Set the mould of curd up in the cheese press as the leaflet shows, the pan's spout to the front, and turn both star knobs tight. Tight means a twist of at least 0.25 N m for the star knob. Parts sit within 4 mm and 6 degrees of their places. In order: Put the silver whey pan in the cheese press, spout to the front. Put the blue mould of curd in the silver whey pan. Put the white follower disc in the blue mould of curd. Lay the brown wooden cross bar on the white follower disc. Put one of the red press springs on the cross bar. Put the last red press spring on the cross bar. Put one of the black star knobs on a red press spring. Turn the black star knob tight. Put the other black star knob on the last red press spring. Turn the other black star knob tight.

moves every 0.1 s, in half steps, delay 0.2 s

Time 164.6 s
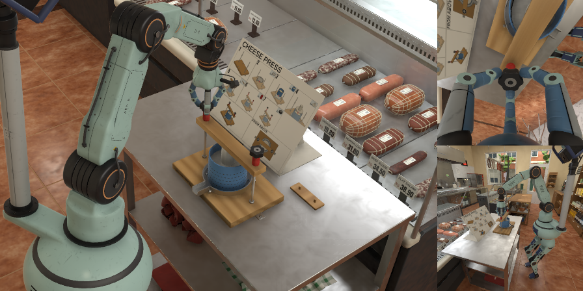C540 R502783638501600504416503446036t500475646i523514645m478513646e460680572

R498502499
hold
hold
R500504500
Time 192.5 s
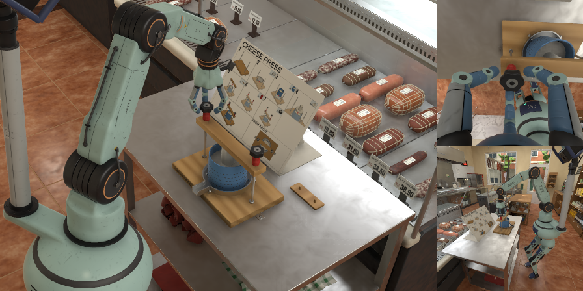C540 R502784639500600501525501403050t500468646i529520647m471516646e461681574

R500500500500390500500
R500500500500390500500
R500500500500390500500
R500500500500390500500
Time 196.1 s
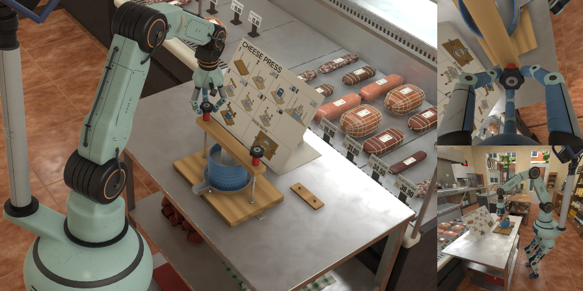C540 R503784639501600500409501542036t500476647i526514647m479512646e461681574

R496498505503612500500
R496498505500612500500t500529485i466484480m531485480
R496498507500612500500
R496498507503610500500
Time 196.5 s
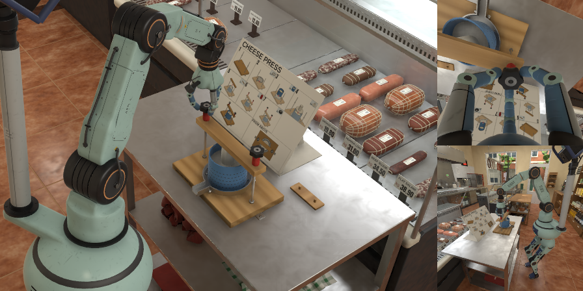C540 R503784638501600500460500592036t500474647i524513647m478510646e461681574

R496498507503610500500
R498498509501610498500
R499498510501612498500i469481481m534486479
R499498510501610498500
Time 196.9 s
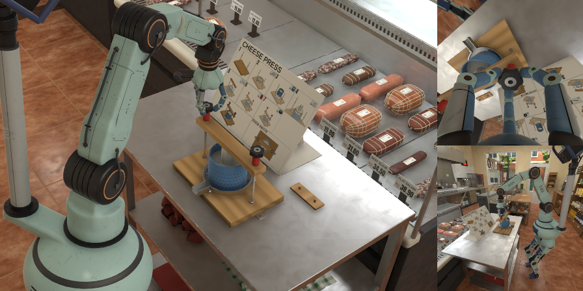C540 R502784638500600500541500591036t500475647i523514646m477510646e461681574

R501498508501610498500
R501498508501610498500
R501498508501610498500i471480481m536487478
R501498508501610498500
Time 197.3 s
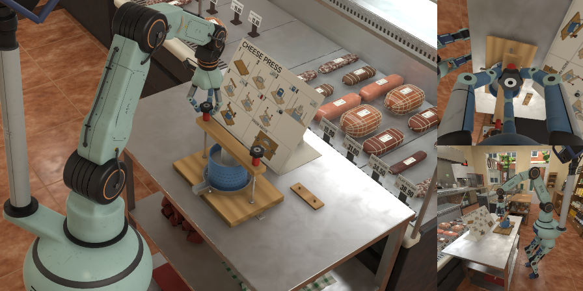C540 R502784638500600499598500520036t500475647i522515646m476510646e461681574

R502498507503612497500
R502498507503610497500
R505498507501610498500
R505498507500612500500i468479480
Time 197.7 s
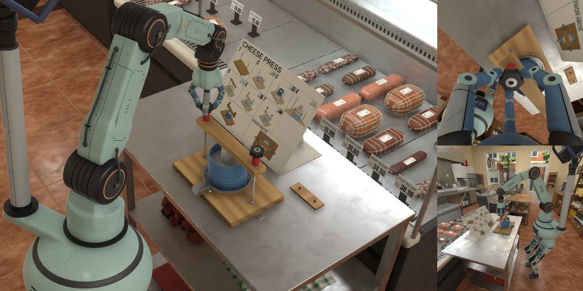C540 R502784638500600500581500441036t500476646i523515646m477512646e461681574

R506498505501612498500
R506498505501612498500i465482479m531479478
R506498502501598498500t500525487i462485479m529476478
R503500500500480500500i460489479m526473479
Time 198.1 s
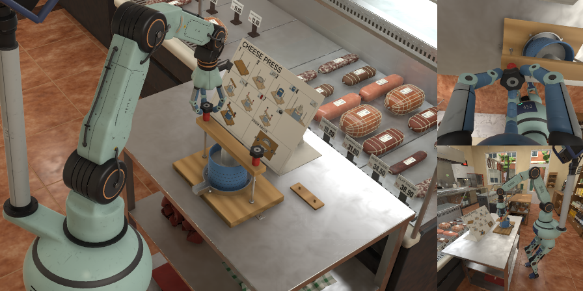C540 R501784639500600500512500401036t500477646i527512647m481518646e461681574

Ri458491479m525471479
hold
Ri464484479m531477478
hold
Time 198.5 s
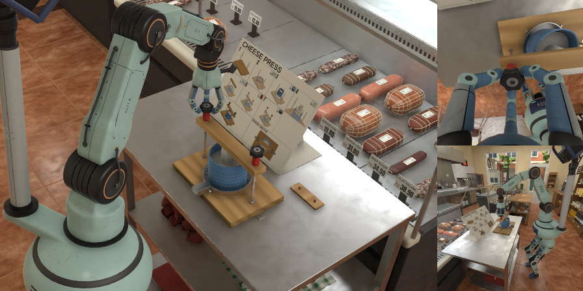C540 R502784639500600501499501400036t500477646i525514647m478515646e461681574

R498500499500502500500
R497500500500510500500
R497500500500516500500
R500500500500520500500i463486479m530476478
R500500500500518500500
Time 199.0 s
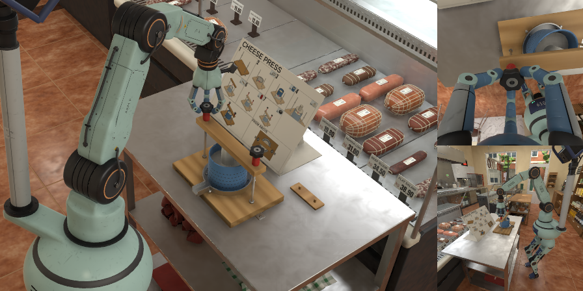C540 R502784639500600500497500400036t500477646i525514647m478515646e461681574

R500500500500512500500i462488479m529473477
hold
Ri461490479m528472477
hold
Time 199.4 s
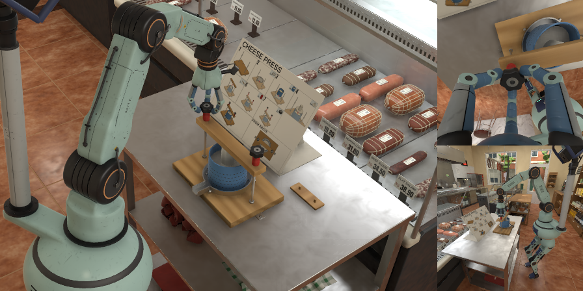C540 R502784639500600500487500401036t500477646i526512647m480517646e461681574

Rt500520491i469489485m525480484
Rt500507498i489497497m508492497
Rt500499500i501500500m499500500
Rt500497500i502502500m497501500
R500502500t500495500i503503500m495502500
Rt500493500i502504500m494500500
Ri501503499m495498500
Rt500497500i498501499
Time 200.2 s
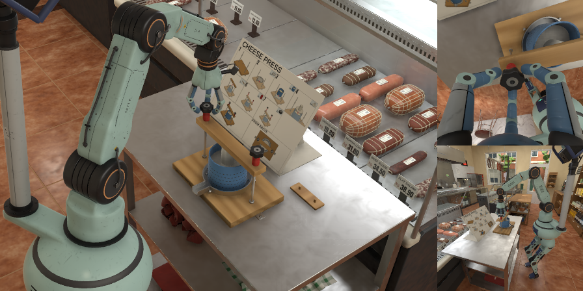C540 R502784639500600500486500401043t500473646i529514647m477519646e461681574

Rm499498500
hold
hold
R500476500t500495500i503502500m496502500
R500450497
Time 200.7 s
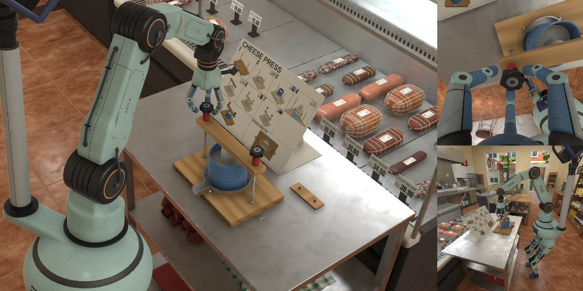C540 R502784639500600500485500401049t500468647i529516647m472517646e461681574

R490438484m496502500
R479436466t500495500i504503500m495503500
R468434446t500493500i506504500m494503500
R460434433
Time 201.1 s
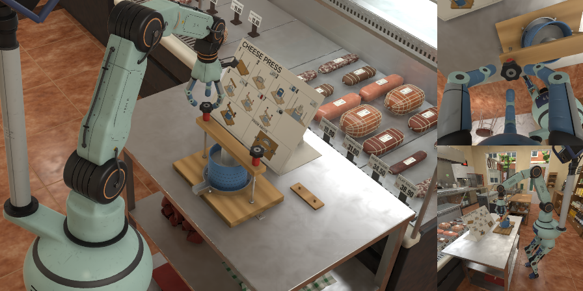C540 R501776638500600501485501401056t500463647i531518647m469518646e458678570

R458434429t500497500
R458438432
R468452446
R477466462
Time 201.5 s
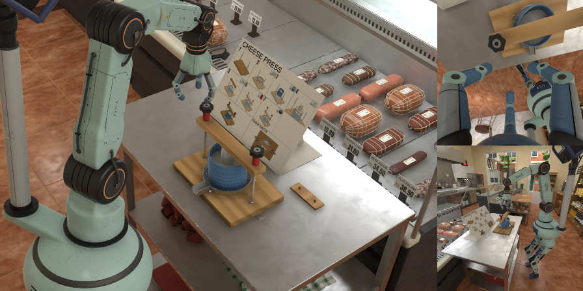C540 R493761624501600501486501401069t500457647i537521647m464521646e449671554

R489484482
R498496496
R500500500
hold
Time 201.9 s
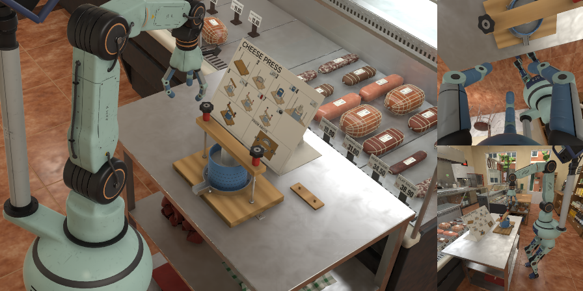C540 R487753616501600501486501401069t500457647i537522647m463521646e443668544

hold
hold
hold
hold
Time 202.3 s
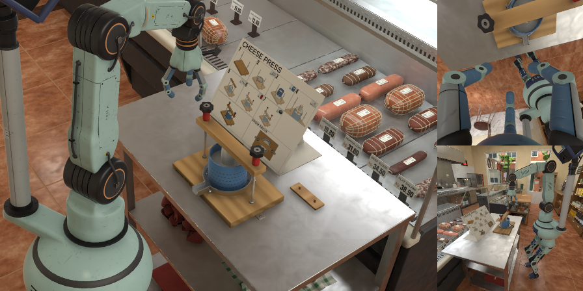C540 R487753615500600500486500401069t500457647i537522647m463521646e443668545

hold
hold
hold
hold
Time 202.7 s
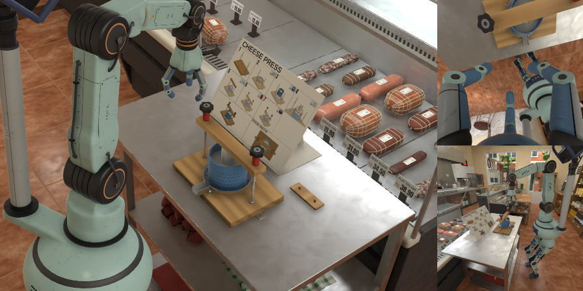C540 R487753616500600500486500401069t500457647i537522647m463521646e443668545

done
